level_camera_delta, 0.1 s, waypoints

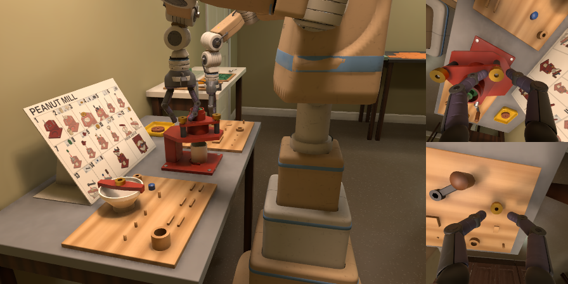R -10 412 1384, 0 100 0, 15 0 99, 38, tips 0 -28 146, 0 27 147. L -101 296 954, 0 100 0, -96 0 -27, 33, tips 0 25 146, 0 -25 147. Base. Camera 478, -1 37 93, 100 2 0

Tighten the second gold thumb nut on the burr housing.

R500500500500500500501t500500500i500500500 L500500500500495500500t500499499i500501500 B500500500
